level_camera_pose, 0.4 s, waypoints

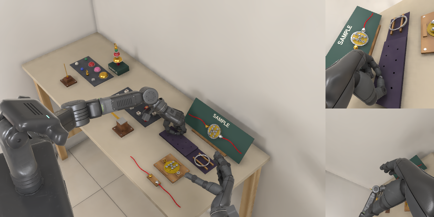R 82 882 706, -63 -17 76, 76 5 64, 96, tips 15 -12 123, 21 106 124, 4 106 125, -13 107 122, -28 104 102. L 11 1221 1152, 8 100 -3, -96 9 27, 0, tips 17 -34 107, 19 -54 108, 7 -44 70, -10 -41 62, -21 -39 56. Camera 1228, -3 68 73, 100 4 0
R521721427437483576576505564096t500500500i500500500m500500500r500500500l500500500 L503805538508600497404509527000t500500500i500500500m500500500r500500500l500500500

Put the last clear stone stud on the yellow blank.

L502800529508600497404509527000t500498499i500502499m500500499l500499499
